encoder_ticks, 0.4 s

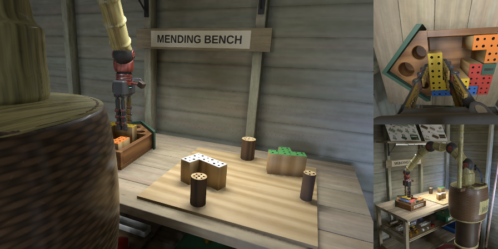R joints -21 46 30 63 0 41 -74, 681 250 948, 0 0 -100, -100 -9 0, 38. Torso joints 417. Base. Camera -205 -421 1240, 88 39 -26, 41 -91 3
1809,2574,2388,2766,2048,2510,1207,38,417,0,0,2048

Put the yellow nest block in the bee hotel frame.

1810,2587,2392,2761,2051,2498,1203,29,417,0,0,2048
